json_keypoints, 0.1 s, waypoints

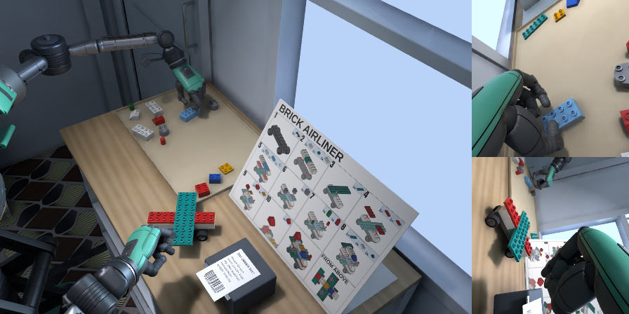R 518 -109 960, 63 31 -71, -8 94 34, 0, tips 21 44 80, 17 47 124, 6 44 75, -10 40 66, -22 39 60. L 541 500 867, -1 0 -100, -70 71 0, 10, tips 17 -29 107, 18 -65 108, 6 -43 74, -10 -40 66, -21 -39 60. Base. Camera 622 -628 1717, 4 72 -69, 100 -6 0
{"right": {"points": [441.8, -145.5, 1045.3, 518.6, -118.1, 956.8, 517.1, -99.4, 963.5], "thumb": [21.2, 43.9, 80.3], "index": [17.2, 47.4, 124.4], "middle": [6.1, 43.6, 74.7], "ring": [-9.8, 40.0, 66.4], "little": [-21.9, 38.6, 59.6]}, "left": {"points": [542.3, 500.7, 987.5, 530.9, 510.9, 867.5, 552.0, 489.3, 867.5], "thumb": [17.2, -29.0, 106.5], "index": [17.8, -65.1, 107.7], "middle": [6.4, -43.4, 74.1], "ring": [-9.7, -39.9, 66.1], "little": [-21.0, -39.2, 59.8]}, "base": [0.0, 0.0, 0.000]}

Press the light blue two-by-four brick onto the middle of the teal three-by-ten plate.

{"right": {"points": [441.5, -145.9, 1045.8, 518.3, -118.6, 957.2, 516.8, -99.8, 963.9], "thumb": [21.0, 44.5, 79.8], "index": [16.9, 47.3, 124.7], "middle": [6.0, 43.6, 74.6], "ring": [-9.8, 40.0, 66.3]}, "left": {"points": [541.7, 500.7, 984.8, 530.4, 510.6, 864.8, 551.7, 488.6, 864.9], "thumb": [17.0, -29.4, 106.6], "index": [17.8, -65.0, 107.7], "middle": [6.4, -43.4, 74.2], "ring": [-9.7, -39.8, 66.0], "little": [-21.3, -39.1, 59.4]}, "base": [0.2, -0.1, -0.001]}
